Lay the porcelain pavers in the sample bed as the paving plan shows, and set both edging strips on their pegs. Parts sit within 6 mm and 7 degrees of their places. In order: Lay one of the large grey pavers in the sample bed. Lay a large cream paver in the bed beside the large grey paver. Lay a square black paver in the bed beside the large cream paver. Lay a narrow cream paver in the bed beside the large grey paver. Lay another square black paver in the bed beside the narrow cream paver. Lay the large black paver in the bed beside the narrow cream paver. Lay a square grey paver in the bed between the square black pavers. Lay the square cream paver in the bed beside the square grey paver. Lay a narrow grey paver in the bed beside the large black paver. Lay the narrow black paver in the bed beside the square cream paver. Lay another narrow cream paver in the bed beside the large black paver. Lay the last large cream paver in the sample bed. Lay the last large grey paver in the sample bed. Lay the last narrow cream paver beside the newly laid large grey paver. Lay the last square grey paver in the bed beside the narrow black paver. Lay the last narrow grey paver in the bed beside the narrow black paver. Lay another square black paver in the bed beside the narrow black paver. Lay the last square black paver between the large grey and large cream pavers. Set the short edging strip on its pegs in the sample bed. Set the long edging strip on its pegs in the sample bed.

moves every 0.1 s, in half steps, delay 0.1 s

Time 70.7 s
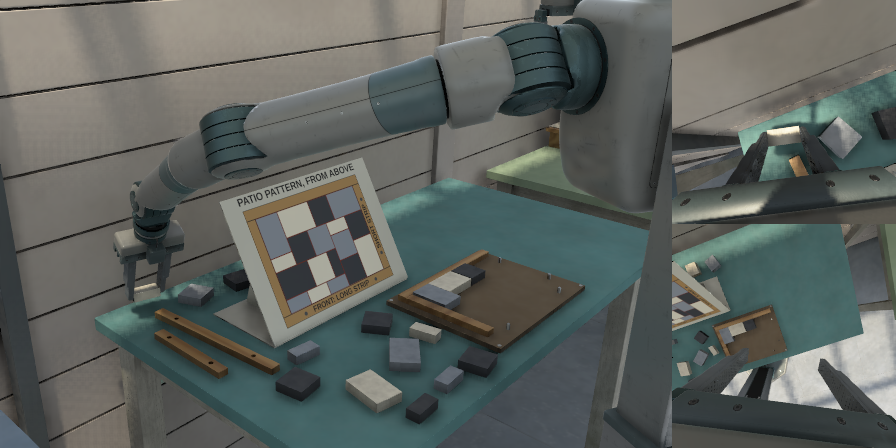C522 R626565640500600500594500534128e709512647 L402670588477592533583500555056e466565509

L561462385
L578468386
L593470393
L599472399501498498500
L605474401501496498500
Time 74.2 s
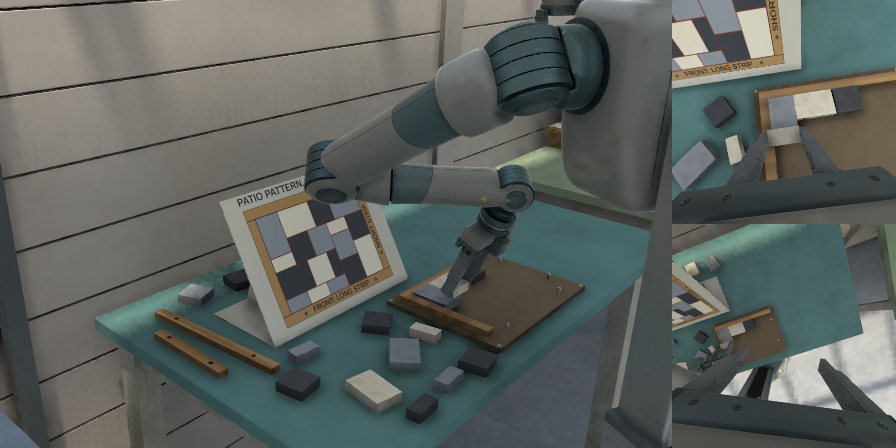C522 R626565640500600500594500534128e709512647 L567666586470591528568500573056e504596567

L515506500501500498500e514490521
hold
hold
hold
hold
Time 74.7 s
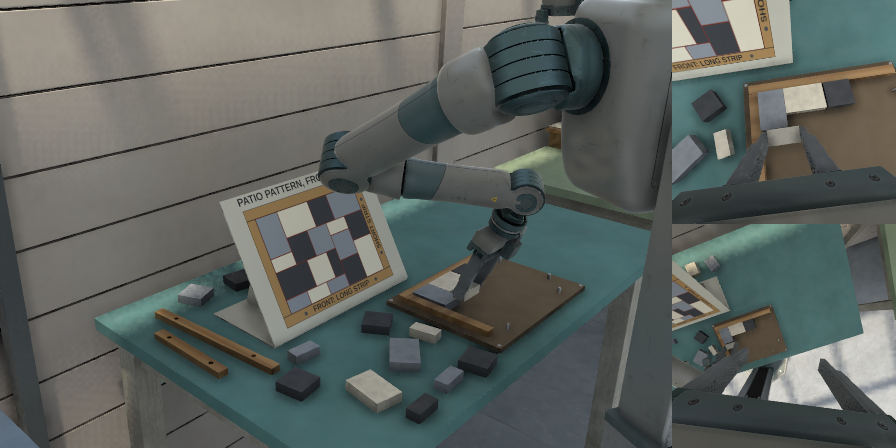C522 R626565640500600500594500534128e709512647 L572668587471592527568500573056e508594573

hold
hold
hold
L497500497
hold
L497500497
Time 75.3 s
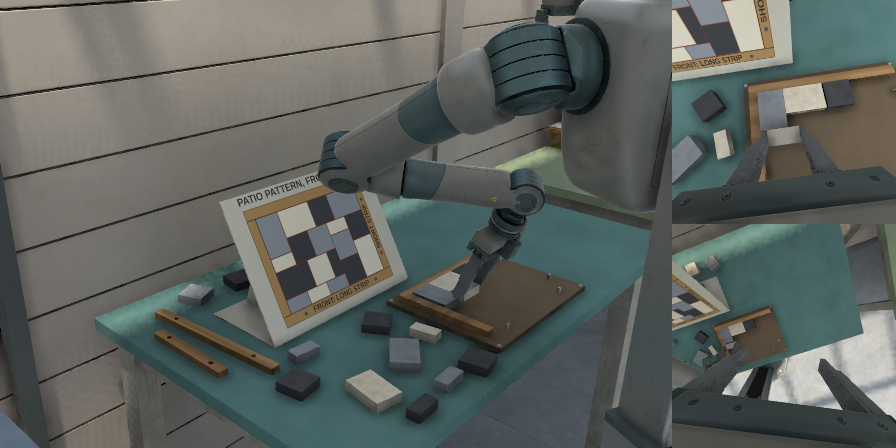C522 R626565640500600500594500534128e709512647 L572668587471592527568500573056e508594573

L499500497
hold
hold
L499512497
L498526499
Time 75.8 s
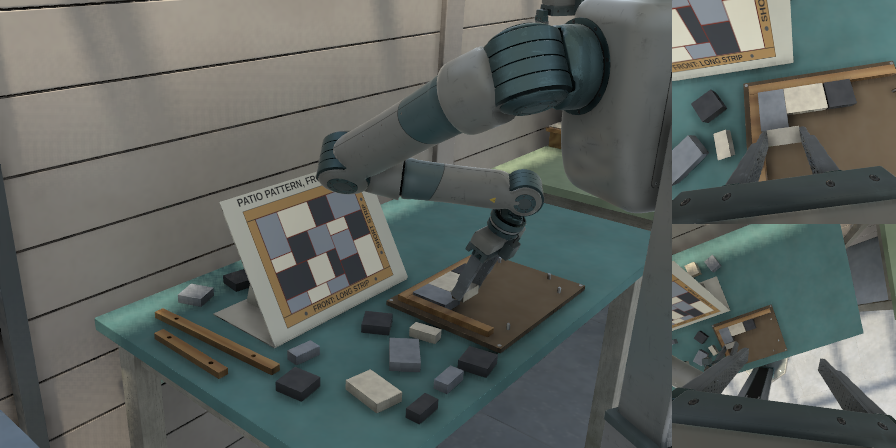C522 R626565640500600500594500534128e709512647 L571669587471592527568500573056e508594573

L496534499
L496532501
L496526499
L498520499
L498512499
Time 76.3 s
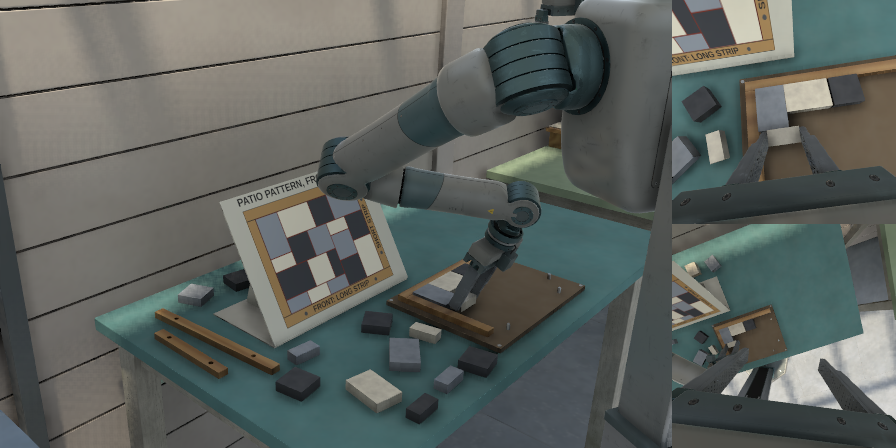C522 R626565640500600500594500534128e709512647 L571675587471592527568500573056e508596571

hold
hold
hold
L500500500500500500510
L500500500500500500506
hold
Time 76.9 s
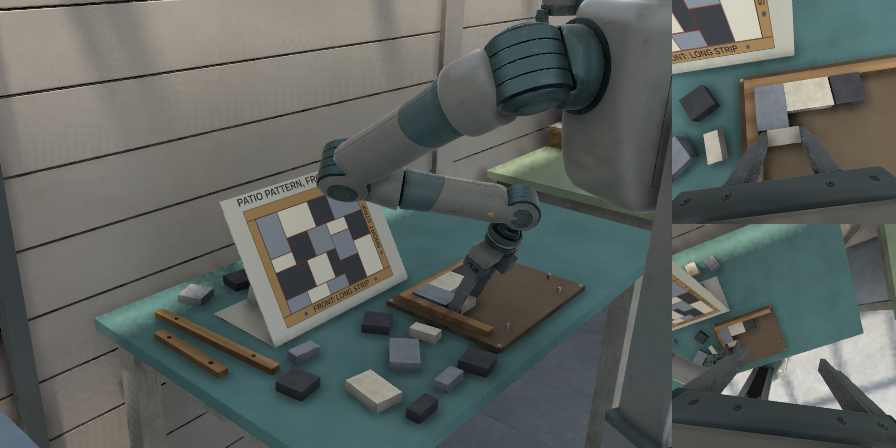C522 R626565640500600500594500534128e709512647 L570676587471592527568500573067e508597570

hold
L501498496494500498500
L499496496483500493500e485474508
L499492497472498489500
L498490499467498485500
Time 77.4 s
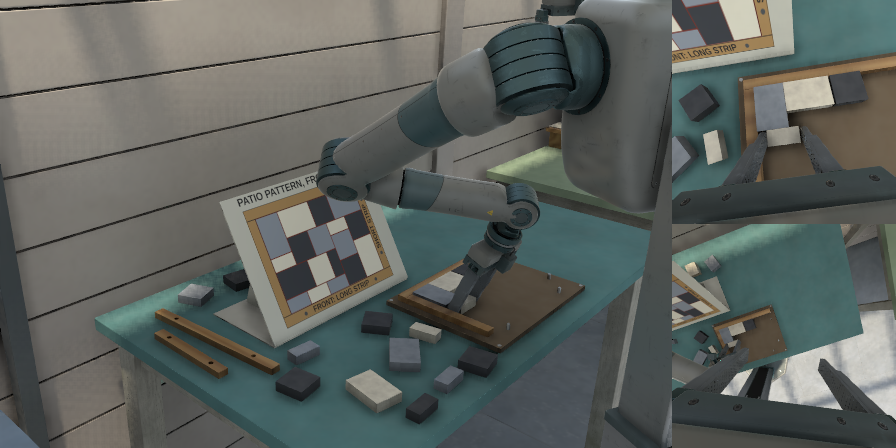C522 R626565640500600500594500534128e709512647 L571676587472593524568502573062e507596571

L500490500465498485500
L501490498465496485500
L501492498465496485500
L501492498465496485500
L497492495473496487500e485476502
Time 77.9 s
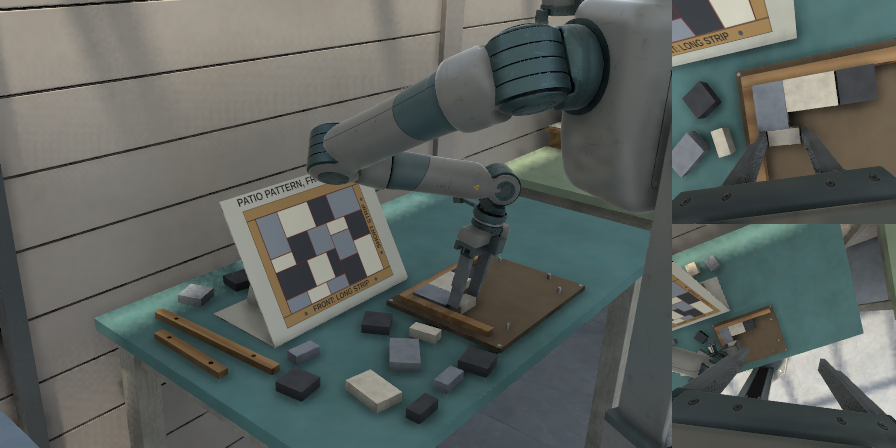C522 R626565640500600500594500534128e709512647 L570675587481598499567513573062e502589572

L490494486
L485496481493498496500
L482498478
L485498481
hold
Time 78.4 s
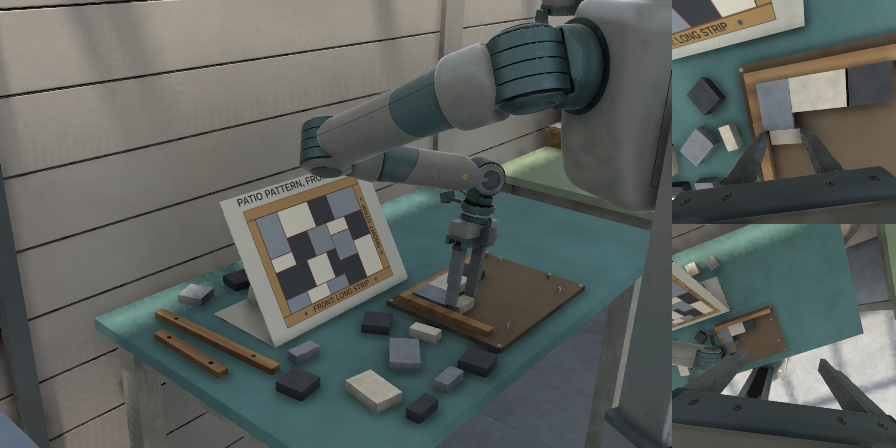C522 R626565640500600500594500534128e709512647 L569674585488598486567518572062e499586570

hold
hold
hold
L502478501500498500500
L501458503502496501500
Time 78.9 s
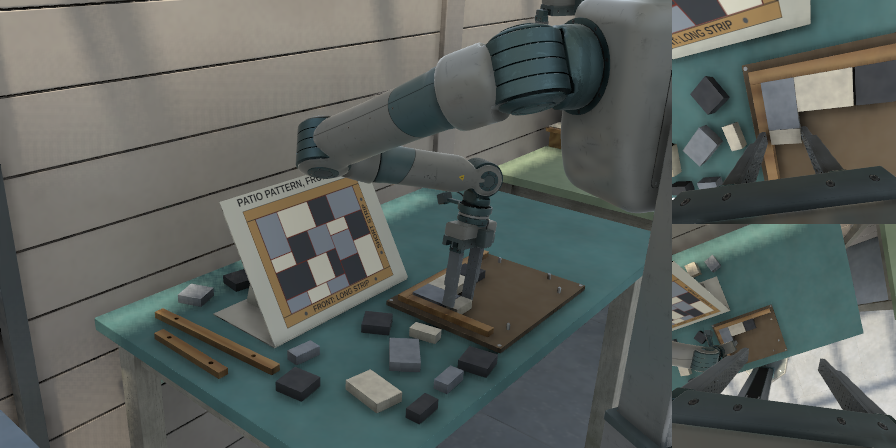C522 R626565640500600500594500534128e709512647 L567674584488598486567519572062e498585569

L491448501503490499500
L473454493505482497511
L441470481508474494500
L413484470511466493500e414466401
L392494464511462493500
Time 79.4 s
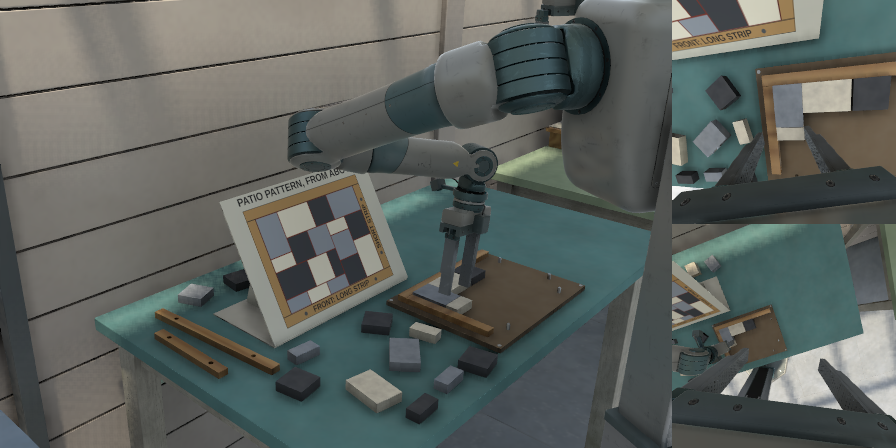C522 R626565640500600500594500534128e709512647 L564666584490599488560516578073e492581565

L382498461511458493500
L380500460513458493500
L382502461514458494500e430456350
L392504464514462496500e445456363
L403508467511466497500e461460385
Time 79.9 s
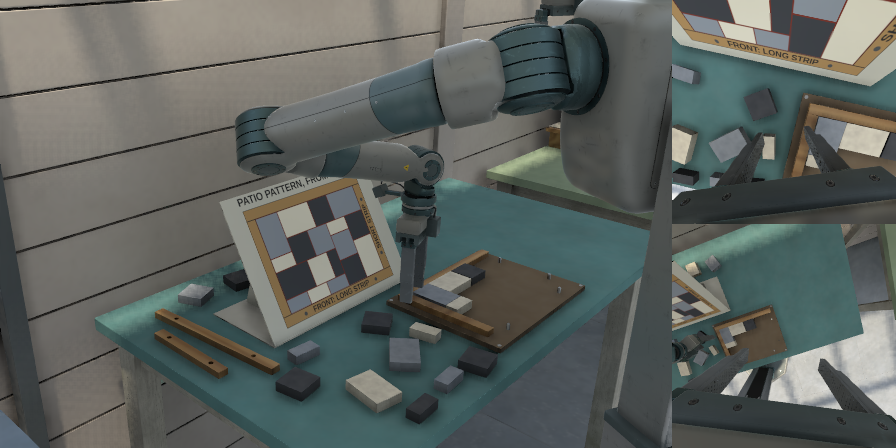C522 R626565640500600500594500534128e709512647 L540665576498600495535505594073e473573536

L428516475507476498500
L451520482
L475516492
hold
L499502497
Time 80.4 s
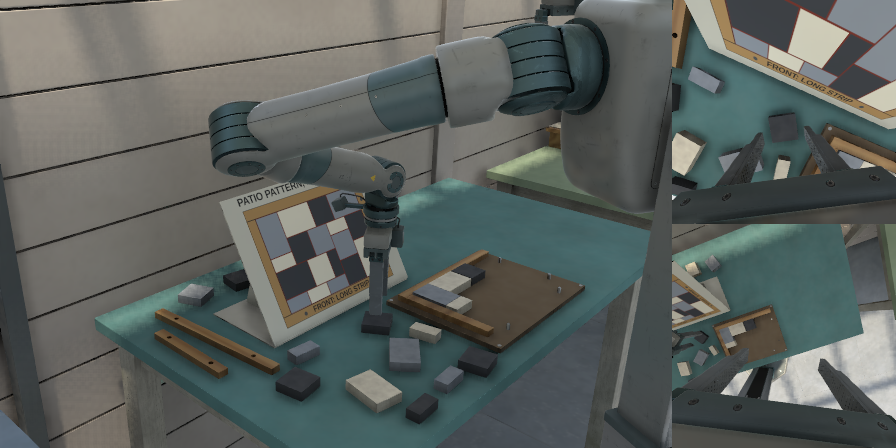C522 R626565639500600500594500534128e709512647 L524668572501600500519500598073e467568518

hold
hold
hold
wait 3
L504498499
hold
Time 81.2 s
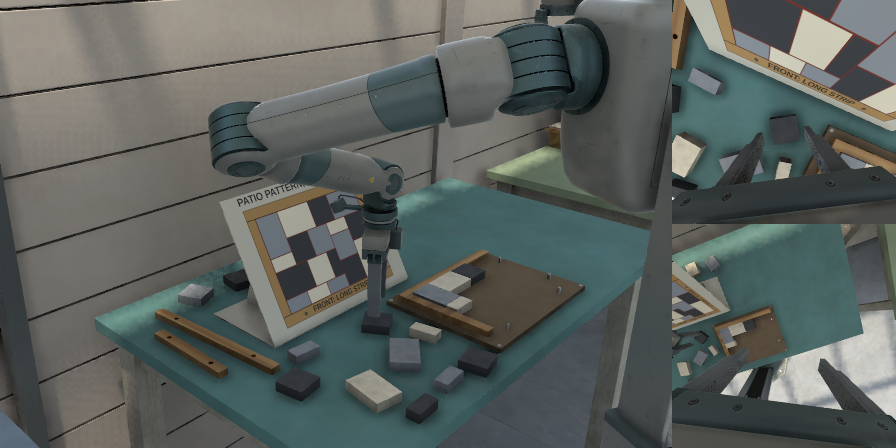C522 R626565640500600500594500534128e709512647 L524669571500600500519500598073e467568518

L504498499
hold
hold
L504518501
L506538502
L506550502
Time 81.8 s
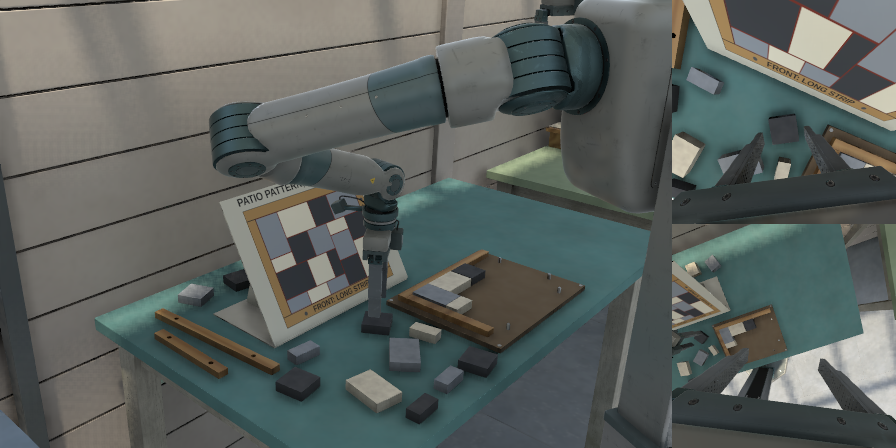C522 R626565640500600500594500534128e709512647 L524670572500600500519500598073e467568518

L504544501
L503532499
L503520499
hold
hold
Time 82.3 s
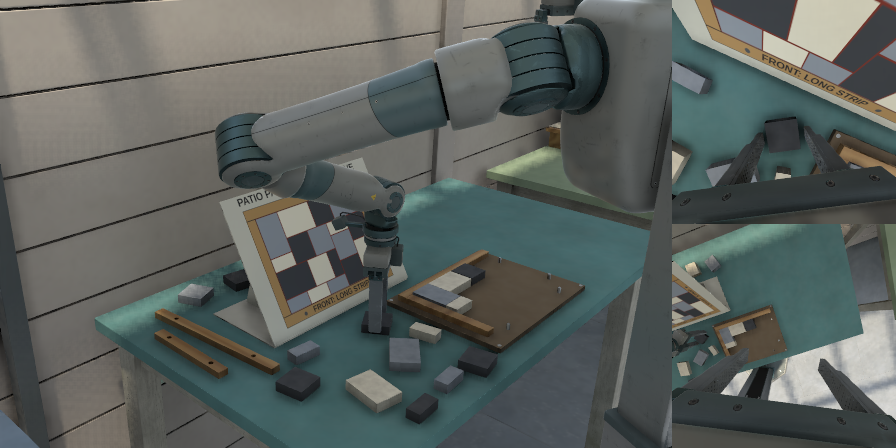C522 R626565640500600500594500534128e709512647 L525679572500600500519500598073e469573520

hold
L503498499502500501460
L501498498500500500460
L501498498500500500460
L501498498
hold
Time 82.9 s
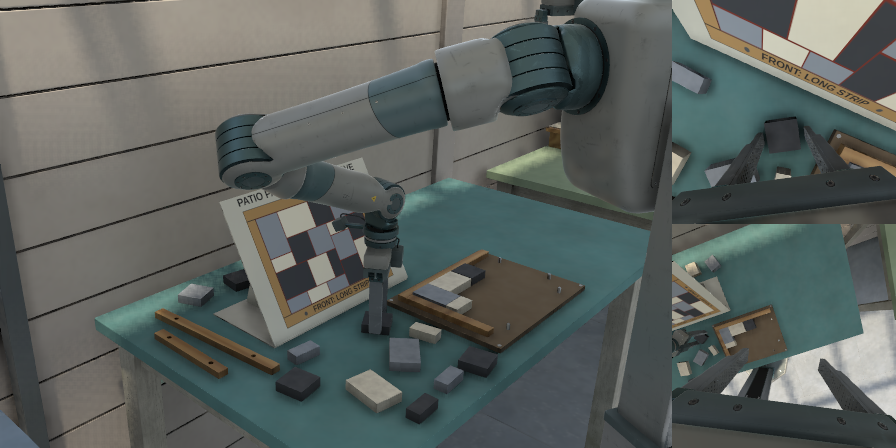C522 R626565640500600500594500534128e709512647 L525679572500600500519500598073e469574520

hold
L503498499500500500460
L503498499500500500490
L503498499500500500490
L503498499500500500490
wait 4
L503476499e496486505
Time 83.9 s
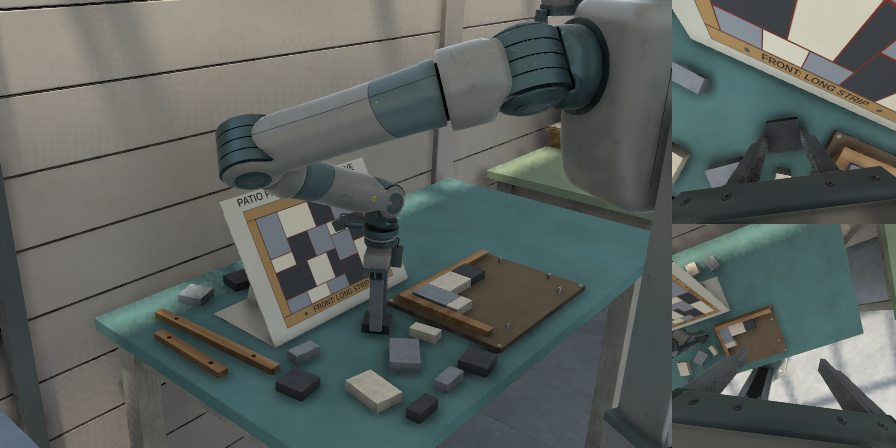C522 R626565640500600500594500534128e709512647 L525679572500600500519500598056e469574520

L506452500500502500500e492476504
L520428509502510501500e493470515
L540422519500518500500
L571436535500526500500
L594460547499530502500
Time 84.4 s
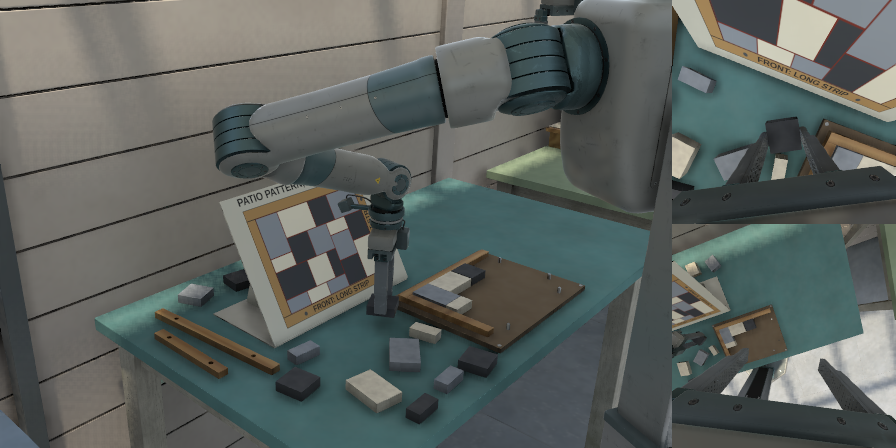C522 R626565639500600500594500534128e709512647 L529668574500600500526500597056e468569521

L611482554500532500500e545534623
L618492558500532500500e557538631
L617496560500532500500e563532631
L618496558500534500500e573532628
L619498556501534498500e580530620
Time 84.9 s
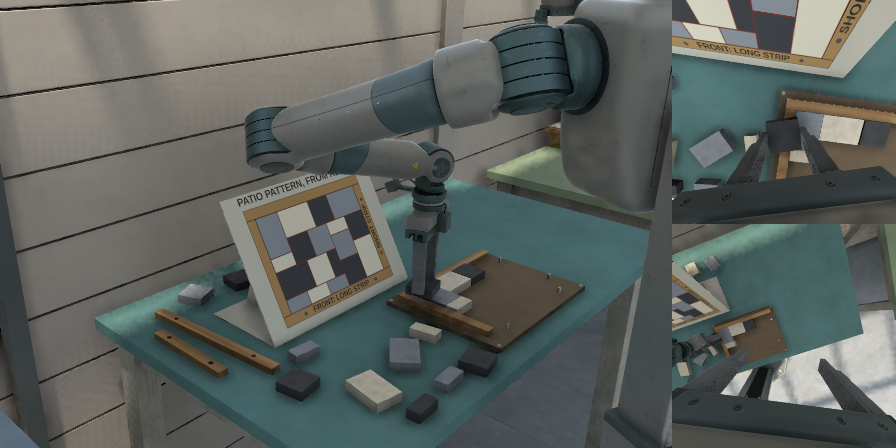C522 R626565640500600500594500534128e709512647 L551665586500600500547500588056e477576545

L617498556501532498500e584526613
L609502553503530499500e585522602
L598506550502526501500
L575514536502518501500
L551518524501510498500
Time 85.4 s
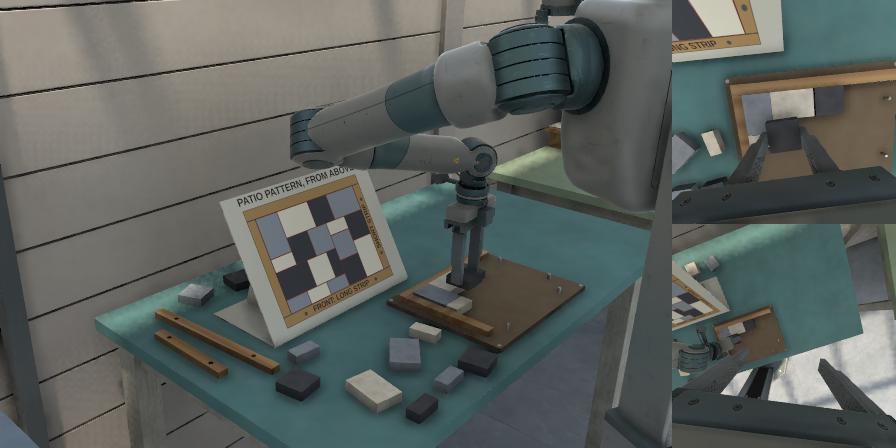C522 R626565640500600500594500534128e709512647 L576666598500600500567500575056e498582572

L526514510501504498500
hold
hold
hold
hold
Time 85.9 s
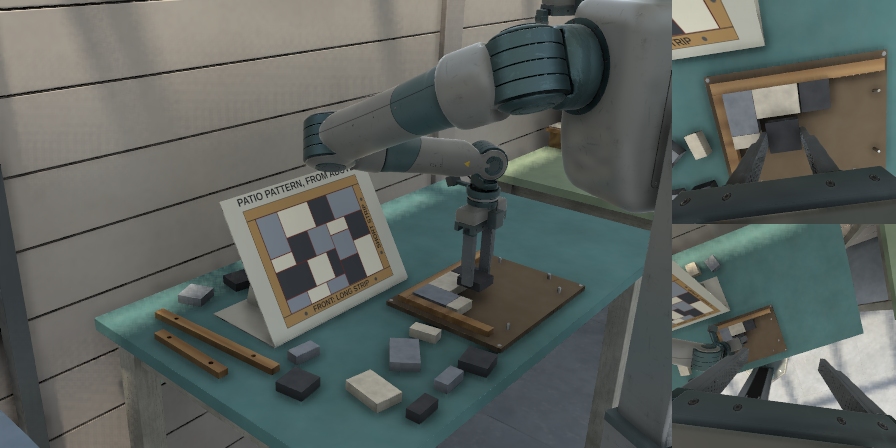C522 R626565640500600500594500534128e709512647 L579668600501600500568500573056e500584573

hold
hold
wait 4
L497498497
hold
hold
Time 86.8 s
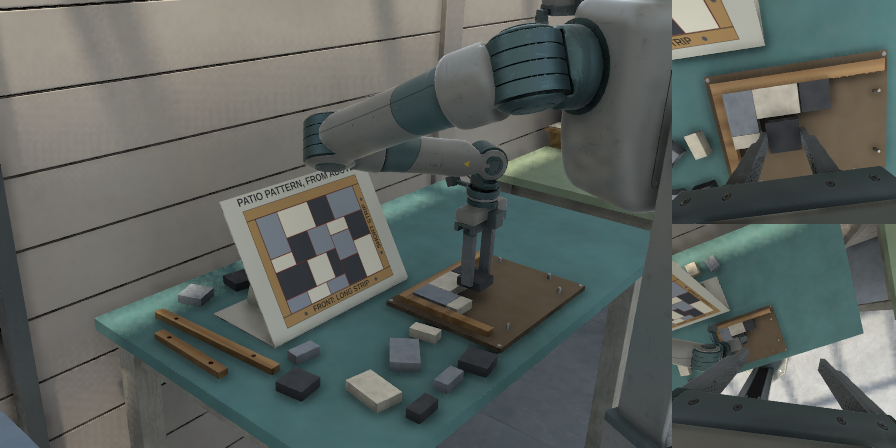C522 R626565640500600500594500534128e709512647 L579668600501600500568500573056e500584573

hold
hold
L499510496
L497524497
L496534499
L494532500
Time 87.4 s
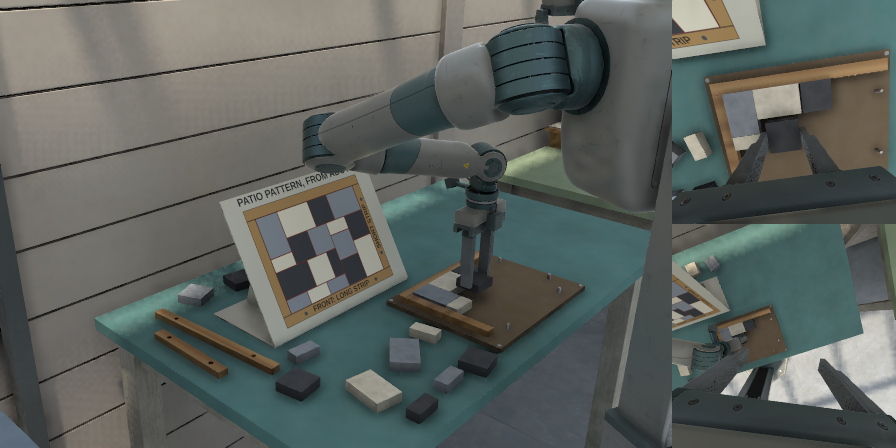C522 R626565640500600500594500534128e709512647 L579670600501600500568500573056e500585572

L496526501
L498518499
L498512499500500500500
hold
L498500499
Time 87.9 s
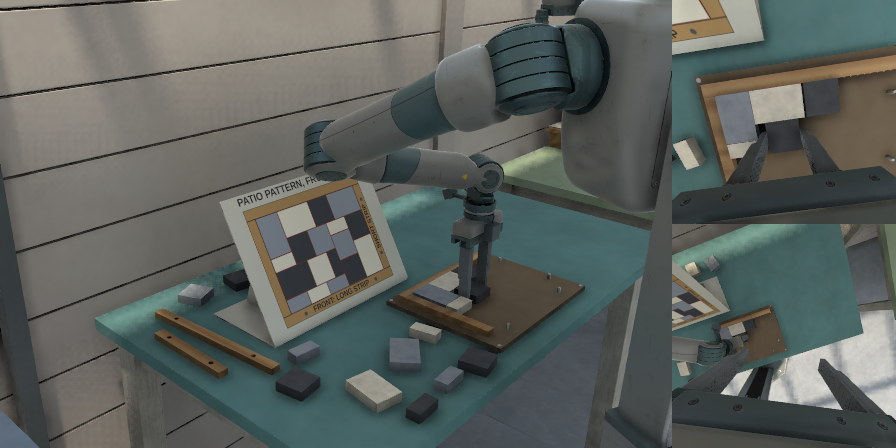C522 R626565640500600500594500534128e709512647 L578676600501600500568500573056e501588571

hold
hold
L498498499500500500510
L498498499500500500505
hold
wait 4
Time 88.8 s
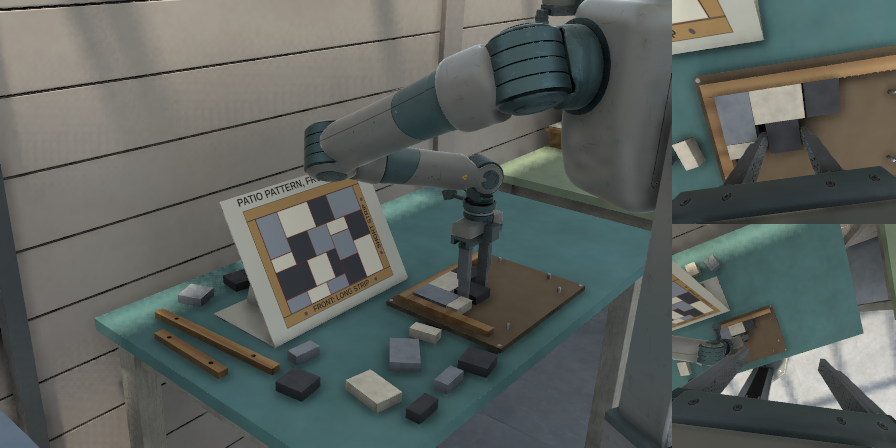C522 R626565640500600500594500534128e709512647 L578676600501600499568500573061e501588571

hold
L501496496496500505500
L501492498490500512500e528488536
L503488499482500517500
L502488501478500522500
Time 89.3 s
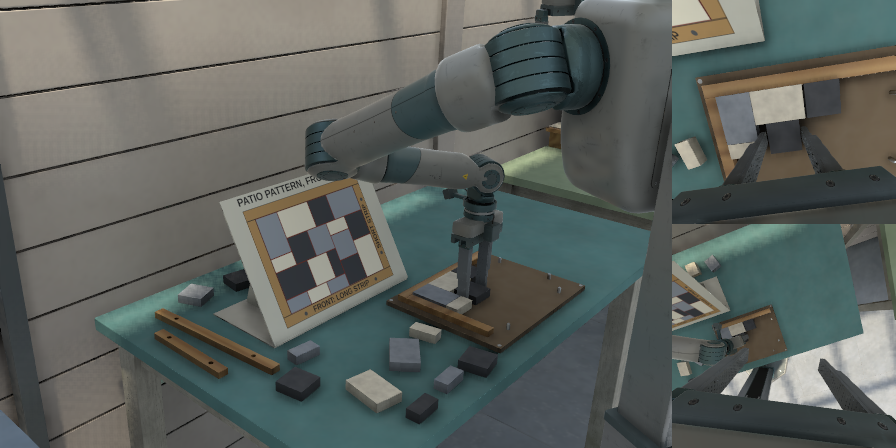C522 R626565640500600500594500534128e709512647 L578675600499600497568503573061e502587573

L499488496481500519500
L490492486
L484496478
L479498474
L483498480
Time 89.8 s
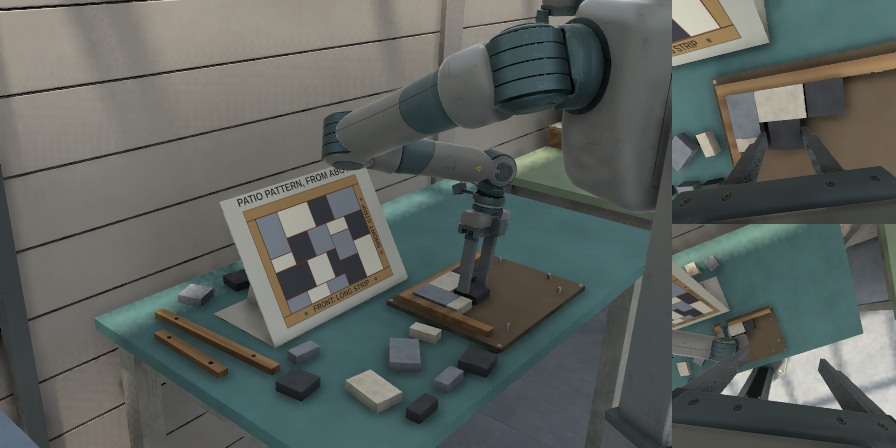C522 R627565640500600500594500534128e709512647 L577674599487598487567519572062e508585580

hold
L495500494
hold
hold
hold
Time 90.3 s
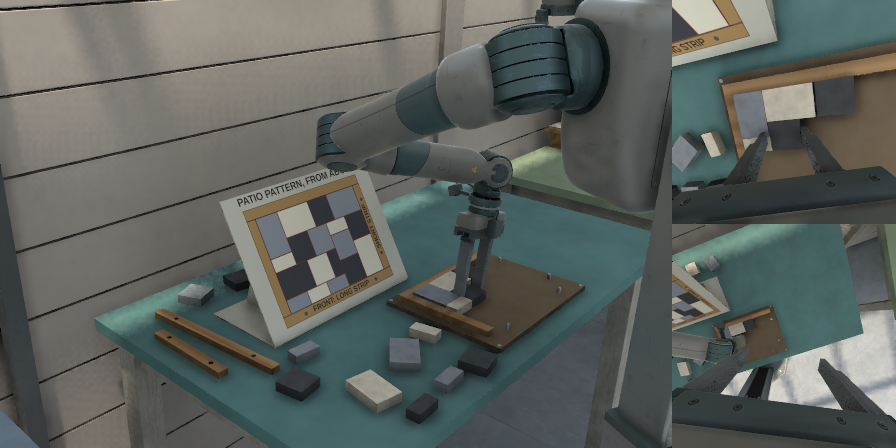C522 R626565640500600500594500534128e709512647 L575674597487598487567518572061e506585578

L502474501
L501448504500500500540
L485418514
L462404521
L439396527e449420494
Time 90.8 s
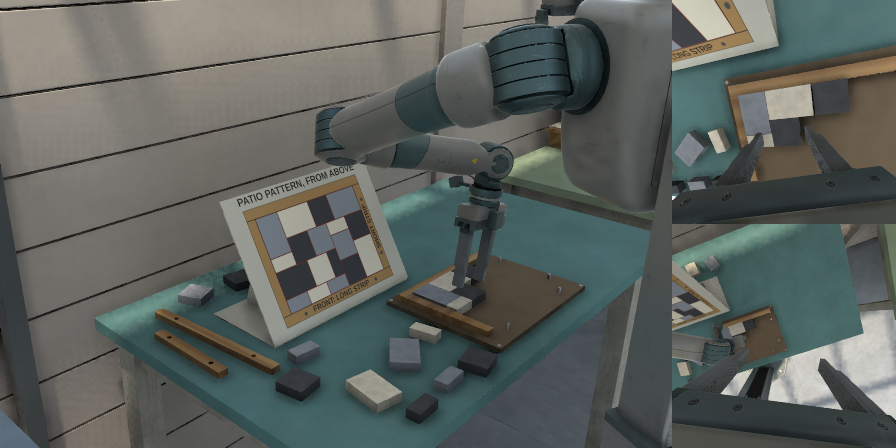C522 R626565640500600500594500534128e709512647 L575667598487598487567518572090e505582579

L425394531
L416394532
L414394532
L413396531
L412396533
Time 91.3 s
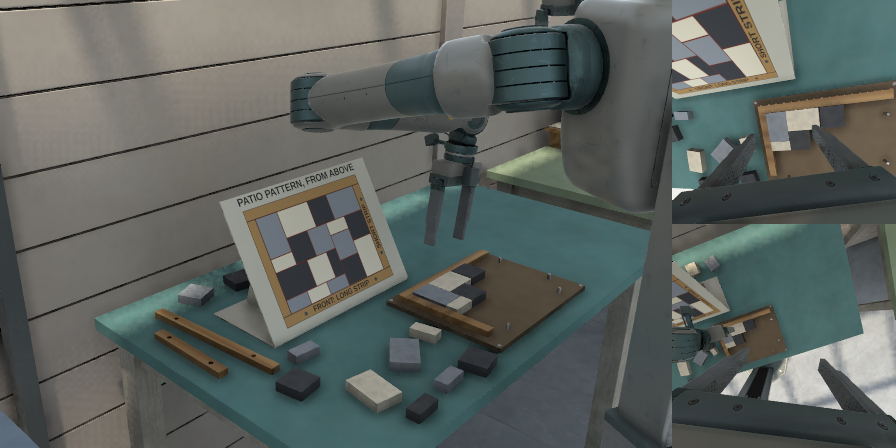C522 R626565640500600500594500534128e709512647 L560645605488598487567518572101e493565576

L412398533500500500500
L409400534503502499500
L405404535503504497500e458432455
L401410536503504497500
L394416536503504497500
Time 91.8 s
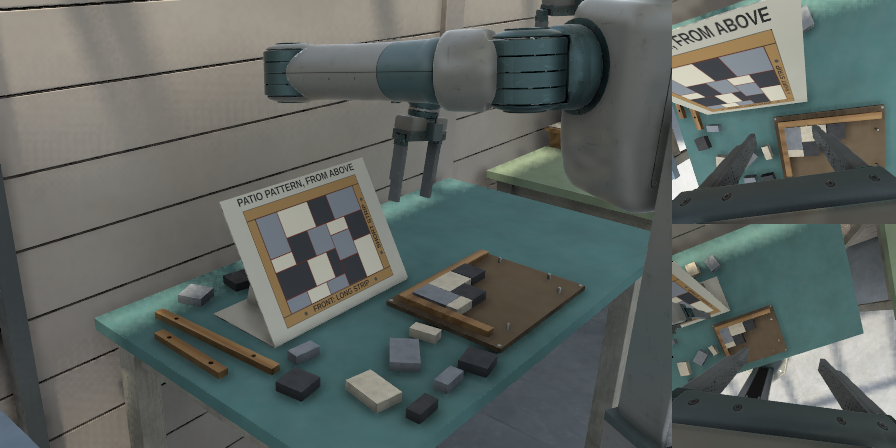C522 R626565640500600500594500534128e709512647 L540624612489599488568517571101e483550567

L390426537505504497500
L382440536505504497500
L376452534505504497500
L370458528505504497500
L368460519505504497500
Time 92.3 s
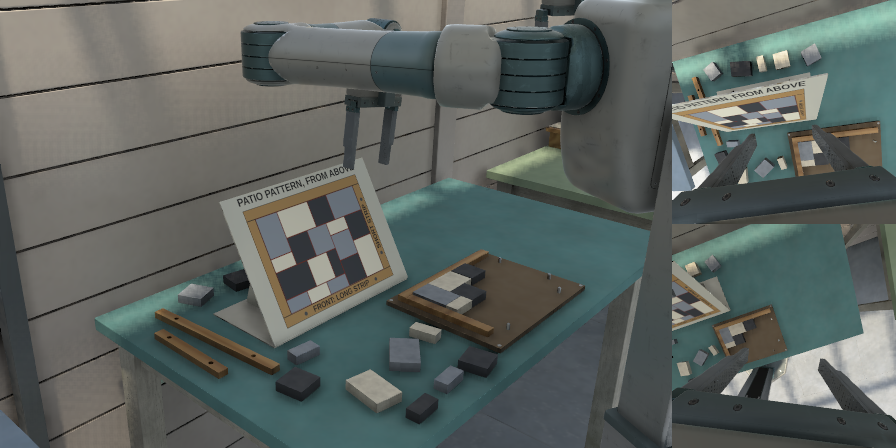C522 R626565640500600500594500534128e709512647 L514608621492599491571512570101e474540554

L369460511505504497500
L367464502505504497500e480482452
L367482496505504497500
L368504492505504497500
L377538492505504497500
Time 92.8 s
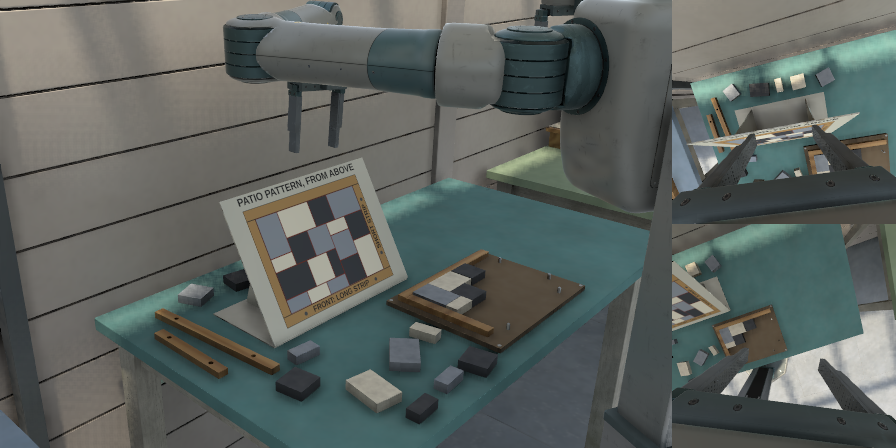C522 R626565640500600500594500534128e709511647 L488602624494600494573508568101e470537545

L387566494505504497500
L401590494505506497500
L413604496505506497500
L428614496505504497500
L440620496505504497500
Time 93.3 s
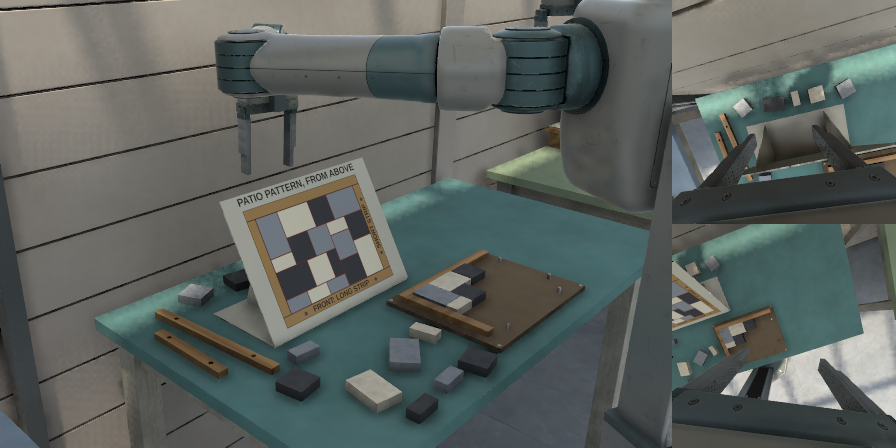C522 R626565640500600500594500534128e709511647 L464616623498600497576504565101e468543539

L455626496505504497500
L465630497
L473634498e519560531
L482636498e524560537
L490628499
